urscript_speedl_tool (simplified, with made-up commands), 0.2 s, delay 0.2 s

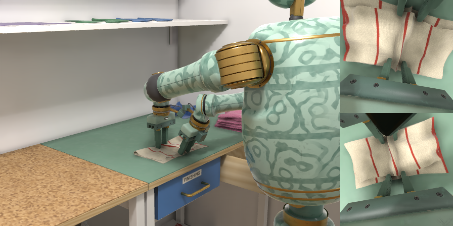R 54 495 1424, -35 88 31, 66 0 75, 27. L -32 498 1500, 0 100 0, -65 0 -76, 27. Base. Camera 1312, 0 24 97, 100 0 0

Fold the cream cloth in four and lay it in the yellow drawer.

right: speedl(in_tool([0.000, 0.000, 0.000, -0.01, -0.01, -0.01]), a=5)
right: rq_move(206)
left: speedl(in_tool([0.001, 0.004, -0.004, -0.01, 0.04, 0.00]), a=5)
left: rq_move(208)
set_base([0.000, 0.000, 0.00])
